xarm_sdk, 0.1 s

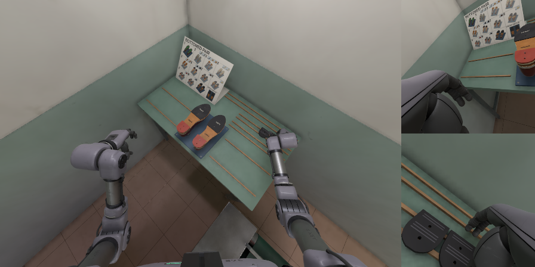R 511 -500 842, 0 1 -100, 71 -71 -1, 78, tips 15 0 124, 25 93 125, 5 93 125, -11 40 66, -27 38 60. L 430 310 1058, 0 0 -100, -100 0 0, 63, tips 15 -7 124, 24 -86 125, 5 -86 125, -11 -40 66, -27 -38 59. Base. Camera 218 -2 1652, 39 -2 -92, -4 -100 0
right.set_servo_cartesian([511.3, -499.5, 842.0, -179.6, -0.2, 44.9])
right.set_gripper_position(691)
right.move_thumb(15.1, 0.3, 124.4)
right.move_index(24.8, 93.4, 125.4)
right.move_middle(5.0, 93.4, 125.2)
right.move_ring(-11.3, 39.9, 66.0)
right.move_little(-27.0, 37.6, 59.7)
left.set_servo_cartesian([430.3, 310.1, 1057.7, -179.8, 0.0, -90.1])
left.set_gripper_position(561)
left.move_thumb(15.0, -7.4, 124.2)
left.move_index(24.0, -85.5, 125.4)
left.move_middle(5.0, -85.9, 125.5)
left.move_ring(-11.3, -39.5, 65.8)
left.move_little(-27.1, -37.8, 59.2)
base.move(0.0, 0.0, 0.0)

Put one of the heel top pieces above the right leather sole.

right.set_servo_cartesian([511.8, -499.0, 838.5, -179.6, -0.2, 45.0])
right.set_gripper_position(693)
right.move_thumb(15.2, 0.0, 124.3)
right.move_index(25.1, 93.1, 125.4)
right.move_middle(5.0, 93.6, 125.2)
right.move_ring(-11.5, 39.8, 66.1)
right.move_little(-27.3, 37.4, 60.0)
left.set_gripper_position(566)
left.move_thumb(15.1, -7.4, 124.2)
left.move_index(24.5, -85.6, 125.4)
left.move_middle(5.0, -86.0, 125.5)
left.move_ring(-11.6, -39.5, 65.9)
left.move_little(-27.4, -37.7, 59.3)
base.move(0.0, 0.2, 0.0)
